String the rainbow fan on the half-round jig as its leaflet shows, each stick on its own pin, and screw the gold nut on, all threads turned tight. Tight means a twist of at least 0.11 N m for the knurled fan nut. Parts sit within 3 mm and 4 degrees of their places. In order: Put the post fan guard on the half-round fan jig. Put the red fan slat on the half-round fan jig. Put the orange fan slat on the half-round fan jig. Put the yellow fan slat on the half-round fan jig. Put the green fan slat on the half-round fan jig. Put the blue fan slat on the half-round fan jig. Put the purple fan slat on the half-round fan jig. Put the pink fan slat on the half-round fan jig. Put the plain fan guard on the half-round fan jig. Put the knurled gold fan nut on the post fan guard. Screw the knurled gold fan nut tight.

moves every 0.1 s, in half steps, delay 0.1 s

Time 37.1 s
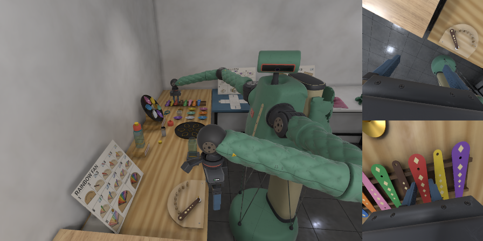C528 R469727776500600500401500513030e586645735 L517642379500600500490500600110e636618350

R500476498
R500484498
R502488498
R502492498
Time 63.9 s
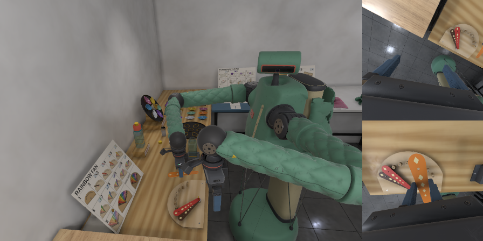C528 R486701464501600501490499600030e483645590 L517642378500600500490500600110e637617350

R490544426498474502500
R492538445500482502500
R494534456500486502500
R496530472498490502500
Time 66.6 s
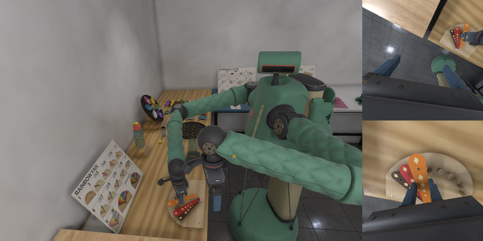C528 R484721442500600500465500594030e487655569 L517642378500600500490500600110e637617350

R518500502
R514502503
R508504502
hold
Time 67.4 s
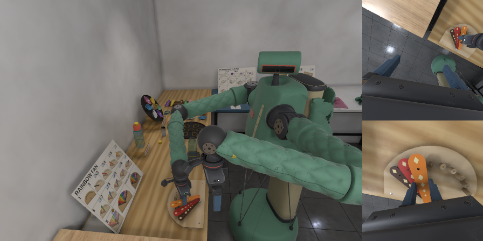C528 R488723442500600500465500594030e487657569 L517642378500600500490500600110e637617350

R502502502
R502502502
hold
hold
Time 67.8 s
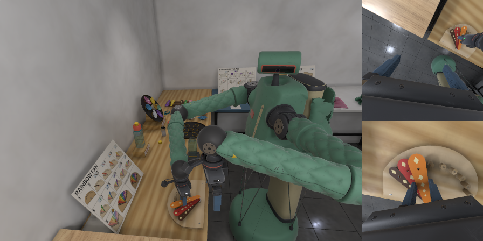C528 R488724442500600500465500594030e487657569 L517642378500600500490500600110e637617350

hold
R502502500
R502508502
R502510502
R502506502
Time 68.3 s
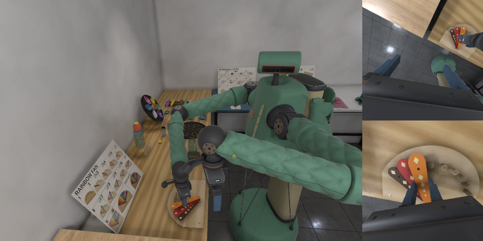C528 R488725442500600500465500594030e487658568 L517642378500600500490500600110e637617350

R502502500
R502502502
R503504503
R503504503
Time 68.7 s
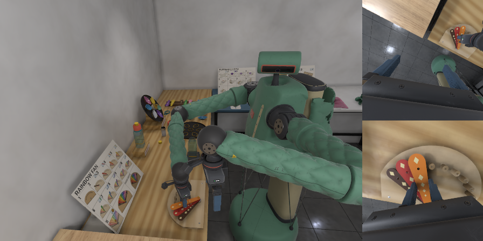C528 R487727442500600500465500594030e488659568 L517642378500600500490500600110e637617350

R502502502
R502500502500500500510
R502498502500500500508
hold
hold
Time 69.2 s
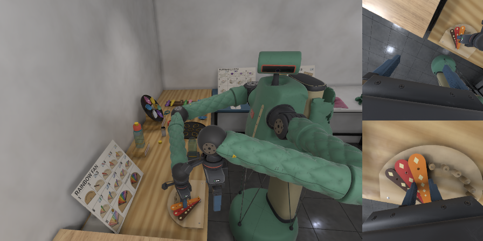C528 R488728442500600500465500594030e488659568 L517642378500600500490500600110e637617350

hold
hold
hold
hold
R502484500
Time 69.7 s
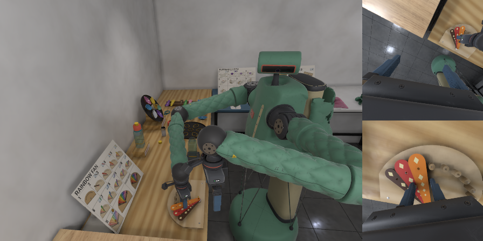C528 R488728442500600500465500594038e488659568 L517642378500600500490500600110e637617350

R502470502
R502460502
R500460508
R500462527500502500500
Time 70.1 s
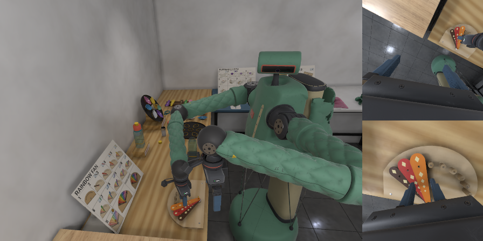C528 R488722442500600500465500594038e487657569 L517642378500600500490500600110e637617350

R497466551500506500500
R493464578500508500500
R492462601500510500500
R491462623500514500500
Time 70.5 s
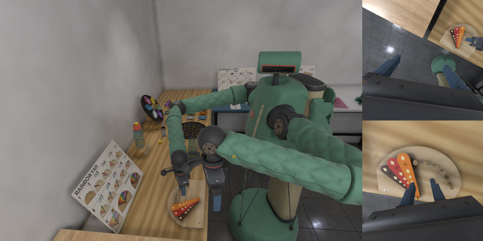C528 R486715455500600500469500595038e484652579 L517642378500600500490500600110e637617350

R489462639502518500500
R488466645502520500500
R488468645500520498500
R488472643500520498500
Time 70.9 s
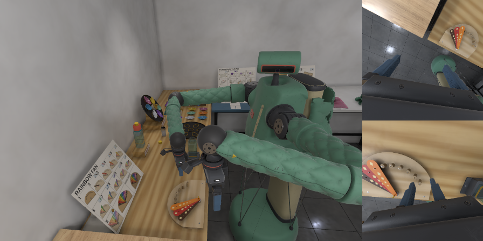C528 R484708484499600500482500598038e482648607 L517642378500600500490500600110e637617350

R486476644500522500500
R487480649502524500500
R488484645502526498500
R488488645500526498500
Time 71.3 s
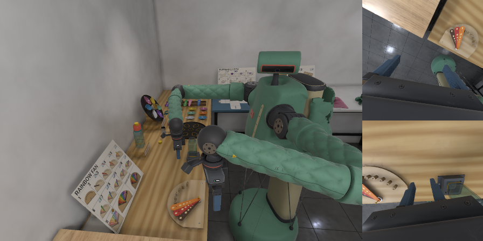C528 R482703515499600500499500600038e486646638 L517642378500600500490500600110e637618350

R487492647500526498500
R487496647500528500500e558500626
R488498645502528500500e563498619
R486500642502528500500e569496614
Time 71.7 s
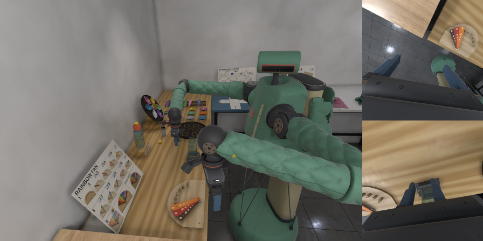C528 R479702547499600499520501598038e498645668 L517642379500600500490500600110e637618350

R486502642500528500500
R487502647500530498500
R487500647500530498500
R488502643500530500500e590498590
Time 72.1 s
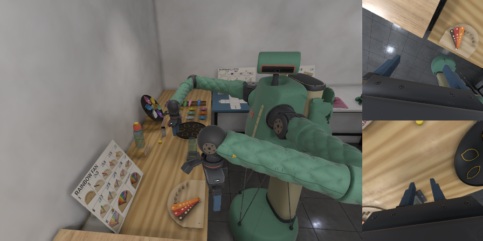C528 R476703579500600500541500591038e517645695 L517642378500600500490500600110e637618350

R488502643502530500500e590492582
R486500642502530500500e592496574
R488500645500530500500e595502569
R487496647500530500500e595496562
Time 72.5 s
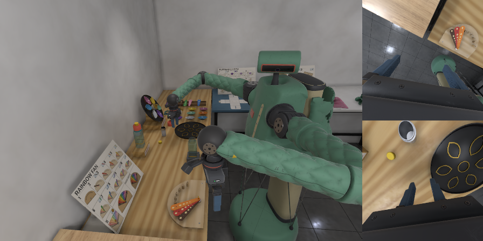C528 R473703610500600500561500579038e539645714 L517642378500600500490500600110e637618350

R488498645502530500500e585496550
R485492646502530500500
R486492642500530500500
R487494647500530500500
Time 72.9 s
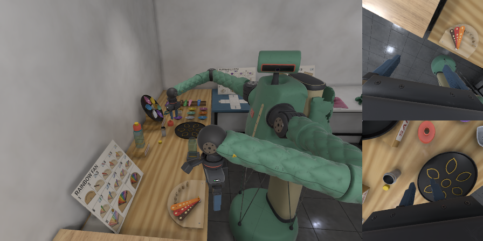C528 R471703641500600500577500564038e560643727 L517642378500600500490500600110e637618350

R488490645502530500500
R488488643502530500500
R489490641500528500500
R487490647500528500500
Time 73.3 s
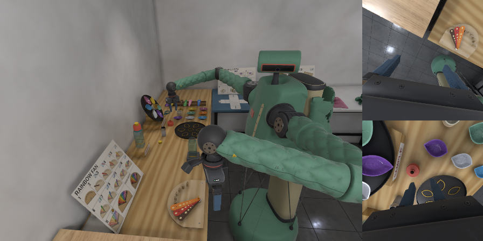C528 R468701673500600500589500545038e577643733 L517642379500600500490500600110e637618350

R485492646502528500500
R486496642502526500500
R488500645502526500500
R487504641502524502500
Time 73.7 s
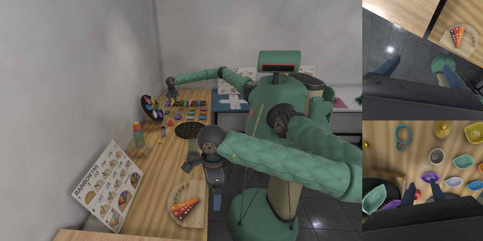C528 R466700705501600500597500525038e587643736 L517642379500600500490500600110e636618350

R488508645502524502500
R488514643502522500500
R487518641502522500500
R485524638500520500500e471500493 Le497484503
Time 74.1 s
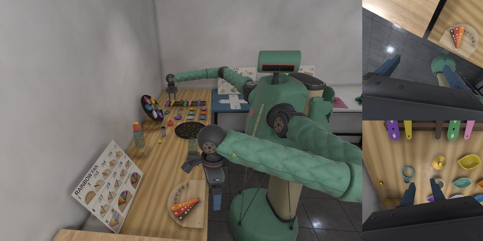C528 R463703736500600500600500508038e590643736 L517642379500600500490500600110e636618350

R486526636500518500500
R486524634502518500500
R490526615502516500500
R491524592504512501500
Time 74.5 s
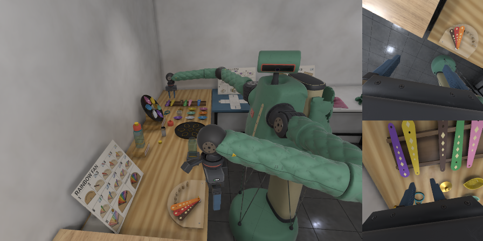C528 R460709765501600499600499494038e584643735 L517642379500600500490500600110e636617350

R491520574503508503500
R495518556502504500500
R496516544502504500500
R495518530
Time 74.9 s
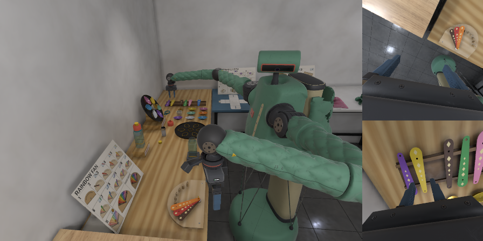C528 R459715781500600499599500488038e576645733 L517642379500600500490500600110e636618350

R498520516502502500500
R499518504
R502514500
R502510498
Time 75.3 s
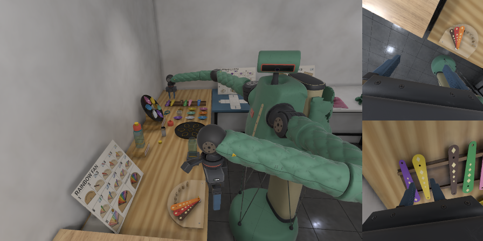C528 R459720785500600500599500487038e572647731 L517642379500600500490500600110e636618350

R502506498
R500504498
R502502498
hold
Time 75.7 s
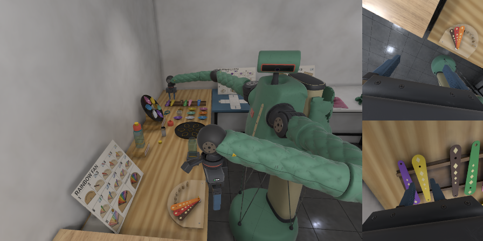C528 R459722785500600500599500487038e572647731 L517642379500600500490500600110e637618350

hold
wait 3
R501494494
hold
hold
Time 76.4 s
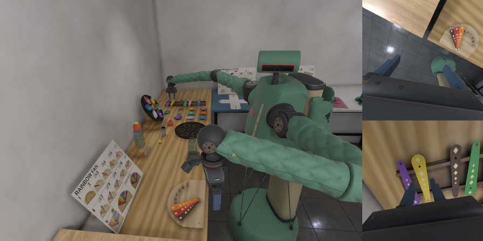C528 R459722785500600500599500487038e572647731 L517642379500600500490500600110e637618350

hold
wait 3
R503502497
R503510497
R505516497
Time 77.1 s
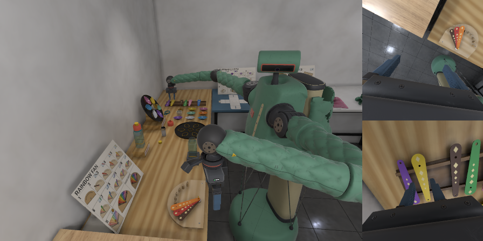C528 R459722784500600500599500487038e572647731 L517642379500600500490500600110e637618350

R505520497
R504520499
R502518498
R500512498
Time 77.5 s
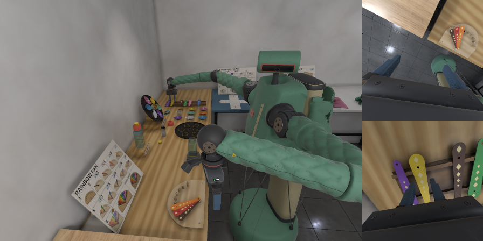C528 R459727784500600500599500487038e572649731 L517642379500600500490500600110e637618350

R501510496
R503506497
R502502498
hold
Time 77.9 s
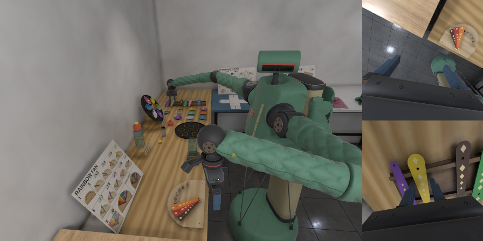C528 R459731784500600500599500487038e571649731 L517642379500600500490500600110e637618350

hold
R502494498500500500496
hold
hold
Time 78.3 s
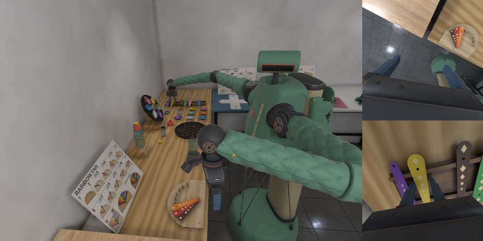C528 R459731784500600500599500487037e571650731 L517642379500600500490500600110e637618350

R500496498500500500496
hold
R502496498500500502496
R502496498
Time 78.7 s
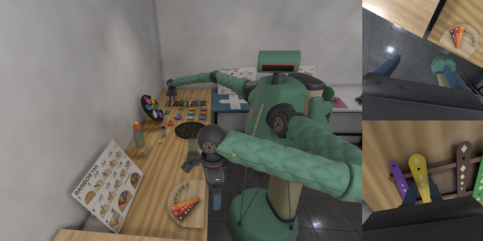C528 R459731784500600500599500486031e571650731 L517642379500600500490500600110e637618350

R502496498500500500500
hold
R502490498
R502484498
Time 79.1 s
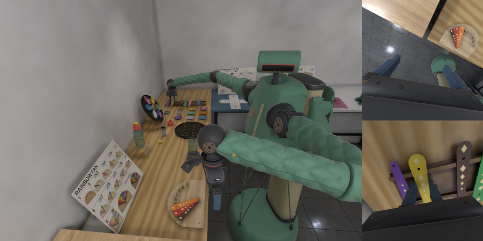C528 R459731784500600500599500486030e571650731 L517642379500600500490500600110e637618350

R502476498
R502470498
R502466498
R502468498e490490498
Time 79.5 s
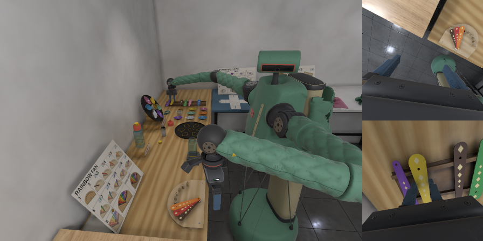C528 R459727784500600500599500487030e572649731 L517642379500600500490500600110e637618350

R502474498
R502482498
R502490498
hold
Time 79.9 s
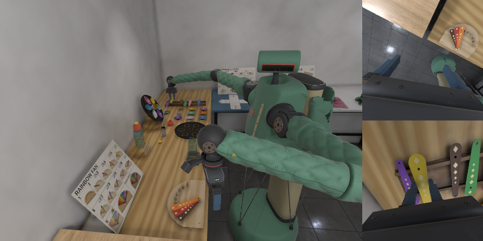C528 R459722784500600500599500487030e572647731 L517642379500600500490500600110e636618350

hold
R502482490
R504470480500498500500
R505462458500496500500
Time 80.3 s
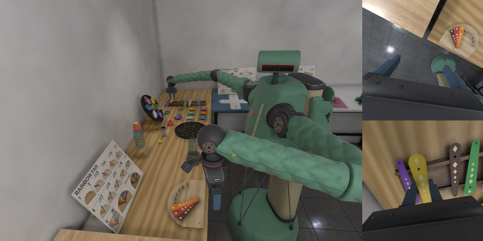C528 R459721783500600500599500486030e573646732 L517642379500600500490500600110e636618350

R505458433500494500500
R507454407500490500500
R509452387500488500500
R509456377498486500500
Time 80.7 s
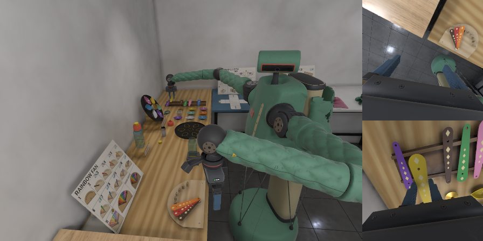C528 R460713770500600501600500491030e581644734 L517642379500600500490500600110e637618350

R511460371498484500500
R511466371498484500500
R511472369498484500500
R512478365498482500500
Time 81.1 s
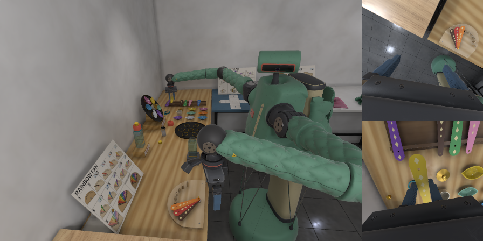C528 R461705743500600501600500503030e588643736 L517642379500600500490500600110e636617350

R513484368498482500500
R514490366498480500500
R513496368498478500500
R511498369498478500500e467498493 Le497484503
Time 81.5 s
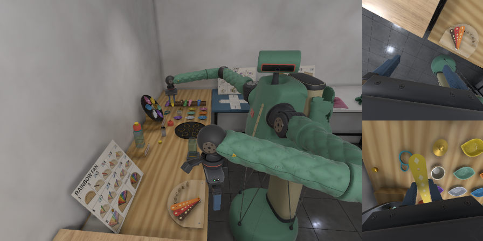C528 R463702714500600501599500517030e588643736 L517642379500600500490500600110e636617350

R510502367498478500500
R511502361500478500500
R511506361500478500500
R508506366498476500500
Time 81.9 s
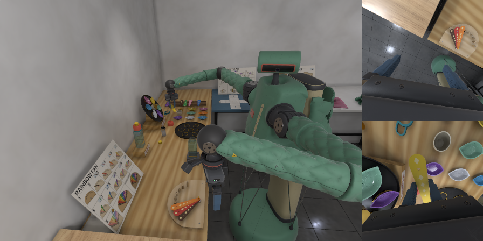C528 R465703685500600501595500533030e582643734 L517642379500600500490500600110e637617350

R507506368498476500500
R505506370500476500500e422500472
R503504367500476500500
R501500367500474500500
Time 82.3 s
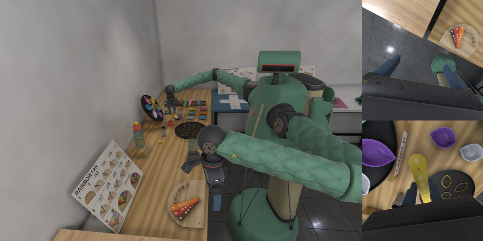C528 R466705657500600500587500549030e569644730 L517642379500600500490500600110e637617350

R500502371498476500500
R501502369498476500500
R500500371500474500500e403504441
R499498370500474500500e399500432
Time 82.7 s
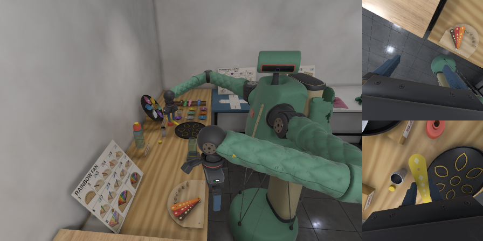C528 R465705627500600500577500564030e550645721 L517642378500600500490500600110e637618350

R499498369498476500500e400500426
R500498373498476500500
R500492373498474500500
R500494371500474500500
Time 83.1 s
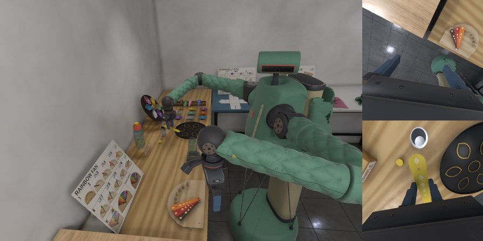C528 R464705599500600500563500578030e529645707 L517642378500600500490500600110e637618350

R500492371500476502500
R502492371498476502500e417502397
R507490370498476500500e420496392
R509486369500476500500
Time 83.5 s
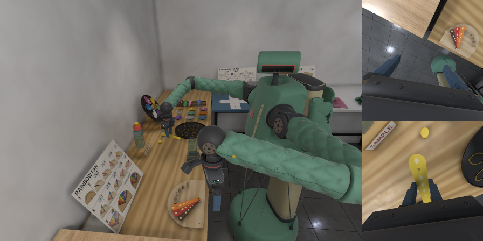C528 R464704570500600500547500588030e511646687 L517642378500600500490500600110e637618350

R511486371500478502500
R513484370498478502500
R514488374498478500500
R518490373500478500500e450496378
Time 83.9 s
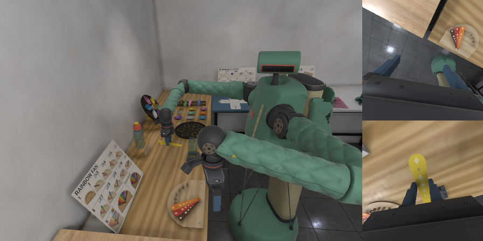C528 R465702541500600501531500595030e496645664 L517642378500600500490500600110e637618350

R520492373500478500500
R523494370498478500500
R522500374498482502500
R525506372498482502500
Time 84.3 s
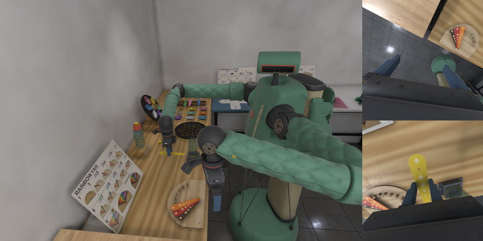C528 R469701513501600501515499599030e486644638 L517642378500600500490500600110e637618350

R526510377500482502500
R530516376500482500500
R530520378498484500500
R529524381498486502500
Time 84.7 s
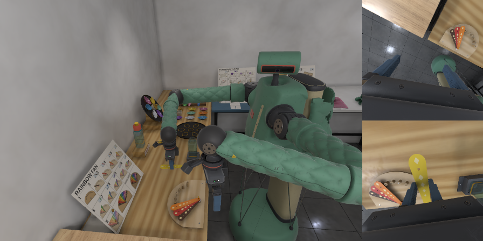C528 R474704484500600501501499600030e482646610 L517642378500600500490500600110e637617350

R527524391500488502500
R523524409500490502500
R520522420498492502500
R516520438498494500500
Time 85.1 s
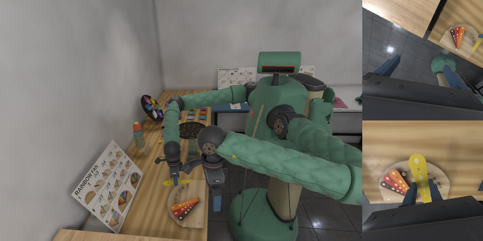C528 R479710460500600501492499600030e483649586 L517642378500600500490500600110e637617350

R514518454498494500500
R511522470
R506522483
R503520495
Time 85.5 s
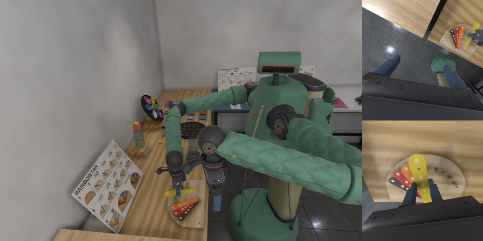C528 R482715448500600500488500599030e485652575 L517642378500600500490500600110e637617350

R502516500
R502512502
R502508502
R502504502
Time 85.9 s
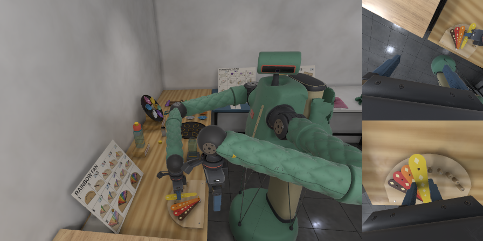C528 R482719447500600500488500599030e486655574 L517642378500600500490500600110e637617350

R502502502
hold
hold
hold
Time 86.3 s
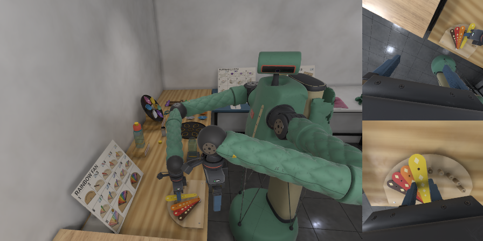C528 R482721447500600500488500599030e486655574 L517642378500600500490500600110e637617350

hold
hold
R503498505
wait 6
R506496501500498500500
R512496501
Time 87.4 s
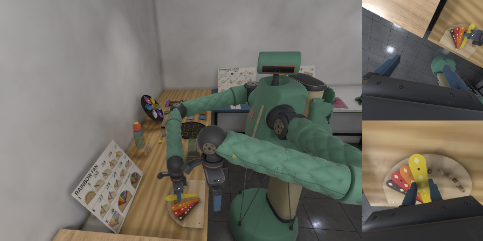C528 R482721448500600500488500599030e486655574 L517642378500600500490500600110e637617350

R516498500
R519498498
R516500500
R512502501
